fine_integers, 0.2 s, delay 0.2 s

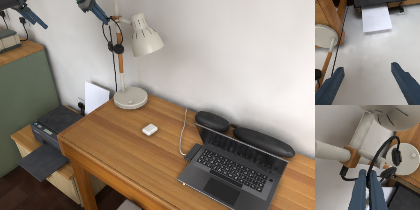R 788 -82 408, 58 -15 -80, -79 -33 -51, 4. L 610 138 403, 57 -3 -82, 5 100 0, 80. Camera 18 -905 773, 65 48 -59, 58 -81 -1
78832,-8191,40827,-22264,16494,-8538,442,60960,13840,40349,666,25329,-227,8000

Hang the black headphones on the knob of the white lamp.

79758,-8359,39580,-22770,16912,-7348,0,60962,13841,40320,666,25301,-228,8000
